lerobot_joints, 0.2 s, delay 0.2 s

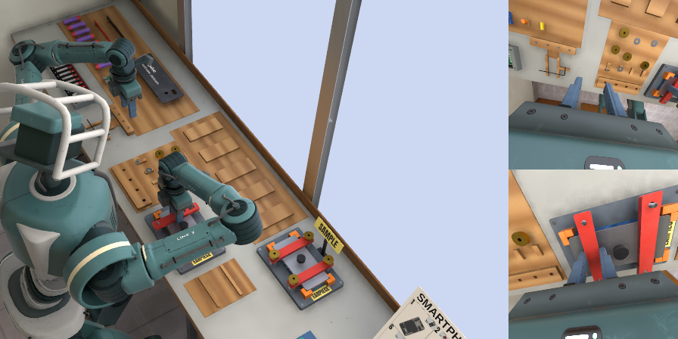R joints 103 14 -107 115 -84 73 -82, 329 -1 35, 0 0 -100, 0 -100 0, 23. L joints 95 73 -72 122 103 -107 51, 351 310 172, 1 0 -100, -1 -100 0, 40. Torso joints 368. Base. Camera -154 -991 1545, 39 51 -77, 84 -55 5
{"right_j1.pos": 103.1, "right_j2.pos": 14.3, "right_j3.pos": -107.0, "right_j4.pos": 115.0, "right_j5.pos": -83.8, "right_j6.pos": 72.5, "right_j7.pos": -81.9, "right_grip.pos": 21, "left_j1.pos": 94.6, "left_j2.pos": 73.2, "left_j3.pos": -72.2, "left_j4.pos": 122.4, "left_j5.pos": 103.1, "left_j6.pos": -107.5, "left_j7.pos": 51.0, "left_grip.pos": 37, "t1.pos": 367.7, "forward.pos": 0.0, "left.pos": 0.0, "turn_left.pos": 0.0}

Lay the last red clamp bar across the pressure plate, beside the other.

{"right_j1.pos": 103.0, "right_j2.pos": 14.4, "right_j3.pos": -107.0, "right_j4.pos": 115.1, "right_j5.pos": -83.8, "right_j6.pos": 72.4, "right_j7.pos": -81.9, "right_grip.pos": 35, "left_j1.pos": 94.6, "left_j2.pos": 73.3, "left_j3.pos": -72.2, "left_j4.pos": 122.4, "left_j5.pos": 103.1, "left_j6.pos": -107.5, "left_j7.pos": 51.0, "left_grip.pos": 37, "t1.pos": 367.5, "forward.pos": 0.0, "left.pos": 0.0, "turn_left.pos": 0.0}
